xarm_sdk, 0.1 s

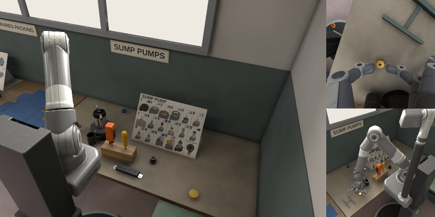R 344 282 23, 0 0 -100, 88 47 0, 26, tips 0 -26 157, 30 123 158, 0 23 160, -30 125 157. Base. Camera -397 -571 1029, 76 28 -59, 37 -93 4
arm.set_servo_cartesian([344.3, 282.5, 23.1, 180.0, 0.0, 118.0])
arm.set_gripper_position(144)
arm.move_thumb(0.0, -25.8, 157.4)
arm.move_index(30.3, 123.2, 158.5)
arm.move_middle(0.0, 23.3, 159.7)
arm.move_ring(-30.3, 124.6, 157.1)
base.move(0.0, 0.0, 0.0)

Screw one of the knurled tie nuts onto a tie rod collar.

arm.set_servo_cartesian([344.4, 282.6, 14.0, 180.0, 0.0, 118.0])
arm.set_gripper_position(143)
arm.move_thumb(0.0, -25.7, 157.4)
arm.move_index(30.3, 125.5, 156.8)
arm.move_middle(0.0, 23.4, 159.7)
arm.move_ring(-30.3, 125.7, 156.6)
base.move(-0.2, 0.0, 0.0)
